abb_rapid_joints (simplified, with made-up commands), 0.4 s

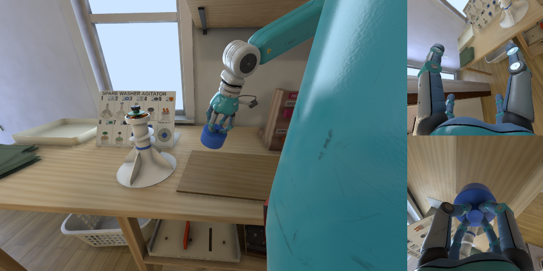R joints 3 104 -26 134 -117 55 149, 326 -458 192, 32 -11 -94, 10 99 -8, 22, tips 0 -17 121, 17 0 121, 0 18 121, -18 0 121. L joints -1 100 22 143 -94 37 -69, 382 254 457, 70 -53 -48, -66 -74 -15, 126, tips 0 73 123, 73 0 123, 0 -73 123, -73 0 123. Torso joints 543. Base. Head -57 26. Camera 126 -77 369, 50 -75 -43, -83 -55 0
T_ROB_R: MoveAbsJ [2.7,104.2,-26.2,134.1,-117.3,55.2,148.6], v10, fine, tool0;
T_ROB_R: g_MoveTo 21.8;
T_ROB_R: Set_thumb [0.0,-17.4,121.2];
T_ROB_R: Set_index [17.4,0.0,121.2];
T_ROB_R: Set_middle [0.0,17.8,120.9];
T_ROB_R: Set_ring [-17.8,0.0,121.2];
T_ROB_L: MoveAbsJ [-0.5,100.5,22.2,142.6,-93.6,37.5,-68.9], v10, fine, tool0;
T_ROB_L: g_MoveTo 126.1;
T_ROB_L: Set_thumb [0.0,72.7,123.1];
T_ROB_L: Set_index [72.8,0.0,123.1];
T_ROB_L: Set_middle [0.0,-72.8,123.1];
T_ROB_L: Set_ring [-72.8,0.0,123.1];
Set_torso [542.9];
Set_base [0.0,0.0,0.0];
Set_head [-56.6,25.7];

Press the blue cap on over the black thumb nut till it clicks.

T_ROB_R: MoveAbsJ [21.8,94.2,-25.0,133.3,-112.9,70.7,134.3], v300, fine, tool0;
T_ROB_R: g_MoveTo 7.4;
T_ROB_R: Set_thumb [0.0,9.3,102.4];
T_ROB_R: Set_index [-19.5,0.0,91.3];
T_ROB_R: Set_middle [0.0,-18.1,92.0];
T_ROB_R: Set_ring [19.1,0.0,91.3];
T_ROB_L: MoveAbsJ [-0.6,100.5,22.0,142.6,-93.9,37.3,-68.8], v10, fine, tool0;
Set_torso [544.0];
Set_base [-0.1,0.0,0.0];
